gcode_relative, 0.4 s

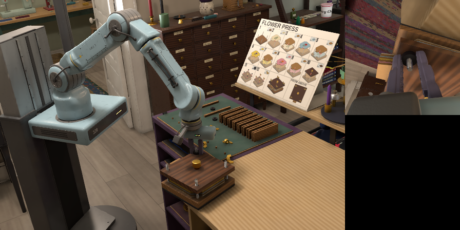R 639 -113 85, 1 -1 -100, 99 10 0, 19. Base. Camera 1143 -1207 788, -42 80 -42, 90 42 -10

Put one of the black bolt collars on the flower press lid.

G91 G1 X-1.8 Y-5.6 Z-0.2 A0.2 B-0.3 C-0.8 S0.0
M100 (base) 0.1 0.2 0.0
